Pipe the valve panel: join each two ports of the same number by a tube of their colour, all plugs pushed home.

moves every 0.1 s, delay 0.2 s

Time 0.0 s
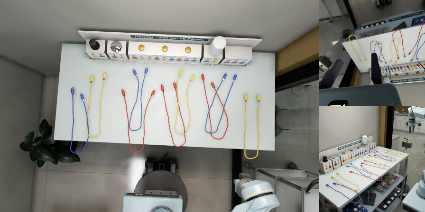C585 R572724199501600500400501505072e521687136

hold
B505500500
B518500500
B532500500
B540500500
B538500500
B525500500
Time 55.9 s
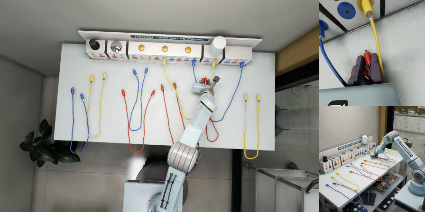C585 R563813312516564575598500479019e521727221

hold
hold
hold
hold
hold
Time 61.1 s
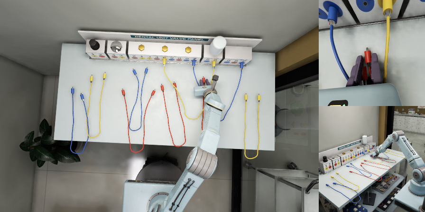C585 R561814312492564576600500510020e539728216

hold
R500501500500500500480
hold
hold
hold
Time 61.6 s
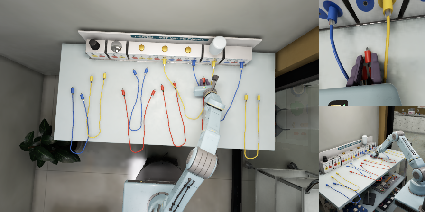C585 R561814312492564576600501510015e539728216

hold
hold
hold
hold
R501498500
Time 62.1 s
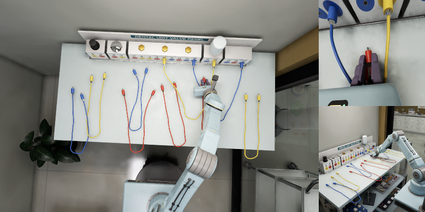C585 R561814312492564576600501510013e539728216

R502493500
R503485501
R505479501500501500500
R509474501500503500500
R513474502500503500500
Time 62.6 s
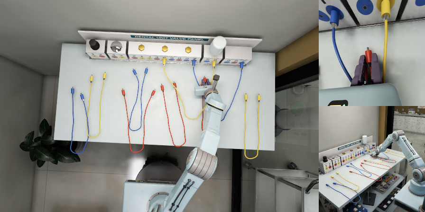C585 R562811312492564576600500510013e539726215

R520479503500503500500
R526486504500503500500
R532493505501503500500
R536498505501503499500
R539501505501504499500
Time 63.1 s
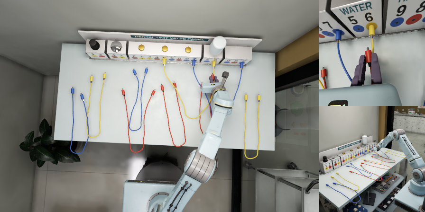C585 R571799313497564577600500504013e537724213

R538501506501504500500
R533504509500503500500
R529507511500503500500
R521509514
R516509515501502500500
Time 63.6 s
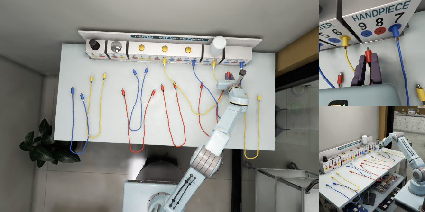C585 R591799317502563577600500498013e544734218

R508507513
R503504509
R501501505
R501500503
hold
